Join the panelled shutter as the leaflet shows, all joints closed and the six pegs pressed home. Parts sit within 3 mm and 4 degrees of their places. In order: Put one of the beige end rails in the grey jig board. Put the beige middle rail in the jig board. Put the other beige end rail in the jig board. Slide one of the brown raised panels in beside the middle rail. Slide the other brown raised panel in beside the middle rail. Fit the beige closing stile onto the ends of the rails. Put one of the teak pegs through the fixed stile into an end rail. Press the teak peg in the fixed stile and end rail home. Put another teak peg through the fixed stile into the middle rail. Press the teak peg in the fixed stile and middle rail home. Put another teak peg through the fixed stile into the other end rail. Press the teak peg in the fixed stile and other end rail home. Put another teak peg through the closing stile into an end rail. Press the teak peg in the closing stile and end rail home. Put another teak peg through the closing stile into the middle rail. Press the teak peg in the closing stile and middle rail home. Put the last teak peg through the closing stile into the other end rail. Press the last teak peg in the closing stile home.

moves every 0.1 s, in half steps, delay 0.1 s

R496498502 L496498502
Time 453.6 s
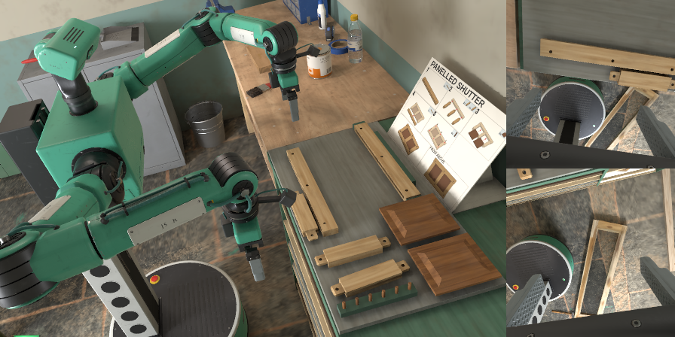C539 R467676396501600500516500401110e381622359 L495672522500600500518500402110e439629595

B503499500
B512496501
B523492502
B534488502
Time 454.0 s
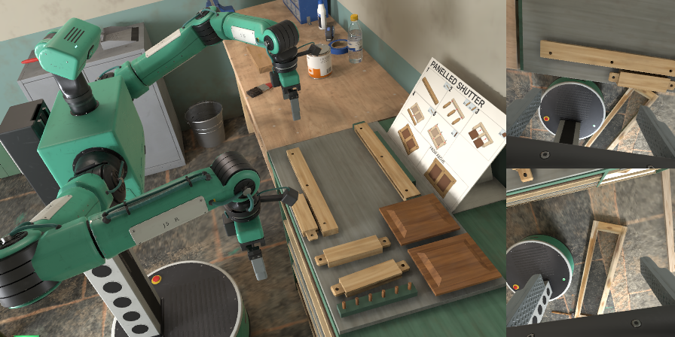C539 R470676396501600500517500401110e383622359 L497671522500600500518500402110e441629595

B542485503
B548484504
B552483504
B553482504
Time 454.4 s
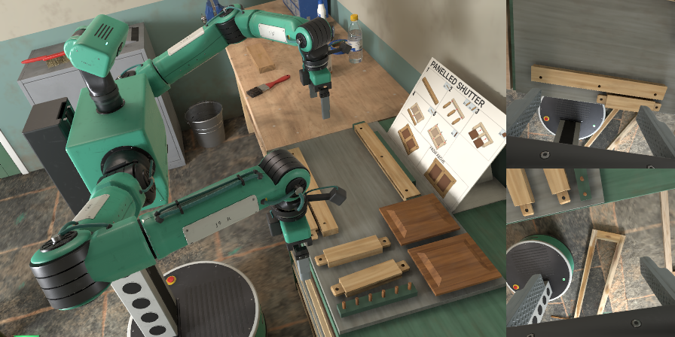C539 R492677393500600500518500402110e403622356 L519672519499600500519500402110e459630592

B551482504
B546484503
B539487502
B530490502
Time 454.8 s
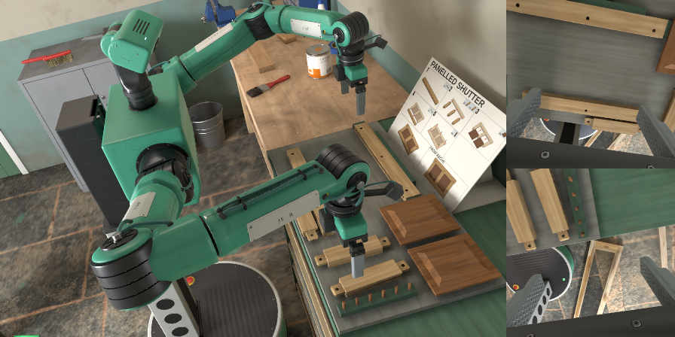C539 R516677391500600500519500402110e428622353 L542672518499600500520500402110e481629590

L490494504 B519493502
B508497501
hold
hold
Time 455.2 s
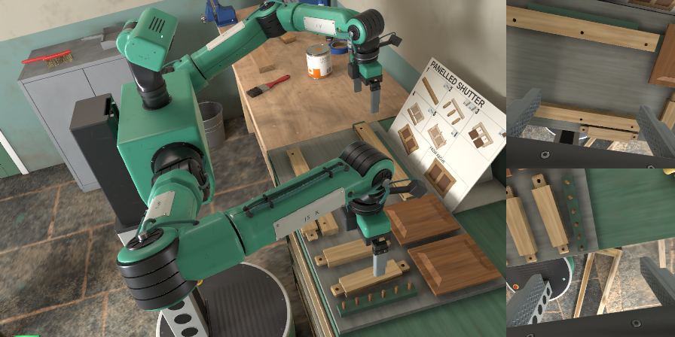C539 R523677391500600500519500402110e437622352 L548672517500600500520500402110e490629590

hold
hold
R502500502 L502500502
R496488502e504492500 L496490502e502494496
